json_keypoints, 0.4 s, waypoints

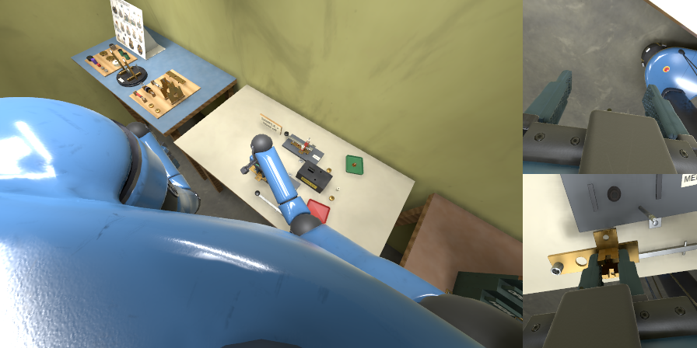R 422 157 119, 0 0 -100, -29 -96 1, 24. L 300 597 123, 0 0 -100, 0 -100 0, 94. Base. Camera 87 24 855, 40 16 -90, 38 -93 0
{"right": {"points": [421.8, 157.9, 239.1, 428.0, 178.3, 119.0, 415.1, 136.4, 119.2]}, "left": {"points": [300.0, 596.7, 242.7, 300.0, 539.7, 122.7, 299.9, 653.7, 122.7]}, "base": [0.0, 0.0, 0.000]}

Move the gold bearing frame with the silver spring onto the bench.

{"right": {"points": [393.4, 205.5, 173.8, 396.2, 215.4, 53.9, 390.3, 196.3, 53.8]}, "left": {"points": [300.0, 596.3, 242.8, 300.1, 539.3, 122.8, 300.0, 653.3, 122.8]}, "base": [0.1, 0.0, 0.000]}
